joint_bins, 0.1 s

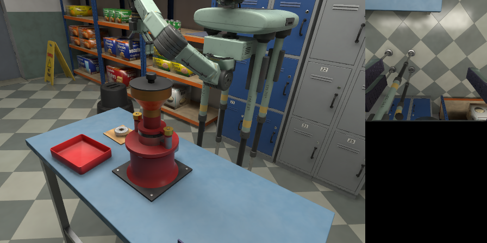R joints 1 118 58 101 54 111 63, 412 -339 276, 0 0 -100, 0 -100 0, 120. Torso joints 509. Camera 1177 531 512, -70 -54 -47, -63 78 5

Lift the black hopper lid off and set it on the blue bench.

128 128 128 128 128 128 128 255 135
